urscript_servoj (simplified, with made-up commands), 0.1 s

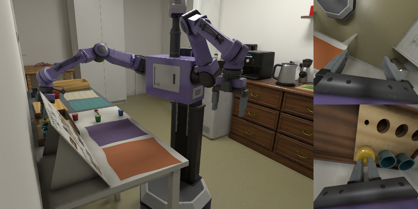R joints 117 25 23 53 -14 -68 15, 683 -362 87, 20 2 -98, -8 100 0, 16. L joints 157 -14 -55 114 51 -78 -42, 349 477 234, 0 0 -100, 0 100 0, 94. Torso joints 659. Base. Camera 1108 788 503, -72 -63 -31, -66 75 1
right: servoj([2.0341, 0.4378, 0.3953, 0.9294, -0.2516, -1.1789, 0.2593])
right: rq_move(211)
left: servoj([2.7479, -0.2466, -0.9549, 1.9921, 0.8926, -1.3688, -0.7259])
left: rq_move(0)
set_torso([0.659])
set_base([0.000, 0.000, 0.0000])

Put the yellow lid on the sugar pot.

right: servoj([2.0265, 0.4367, 0.3952, 0.9260, -0.2518, -1.1735, 0.2561])
right: rq_move(171)
set_base([0.000, 0.000, -0.0002])
